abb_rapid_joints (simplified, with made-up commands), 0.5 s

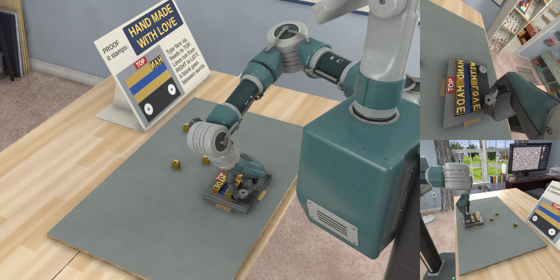R joints 91 12 -109 112 -80 104 27, 350 -18 51, 1 2 -100, -29 -96 -2, 10, tips 13 29 124, 15 64 125, 7 44 69, -10 40 62, -21 39 56. Torso joints 750. Camera -283 707 885, 59 -57 -58, -70 -72 0
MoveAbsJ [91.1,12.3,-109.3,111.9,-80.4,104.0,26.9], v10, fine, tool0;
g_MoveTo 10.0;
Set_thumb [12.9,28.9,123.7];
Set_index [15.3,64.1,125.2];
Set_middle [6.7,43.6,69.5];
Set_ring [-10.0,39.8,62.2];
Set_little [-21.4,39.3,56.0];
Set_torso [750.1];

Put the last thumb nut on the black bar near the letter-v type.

MoveAbsJ [96.7,10.6,-115.6,126.6,-102.4,101.9,-4.5], v150, fine, tool0;
g_MoveTo 16.9;
Set_thumb [12.6,24.2,123.9];
Set_index [15.1,67.7,124.8];
Set_middle [6.7,43.7,70.6];
Set_ring [-10.1,40.0,63.2];
Set_little [-20.4,39.7,55.8];
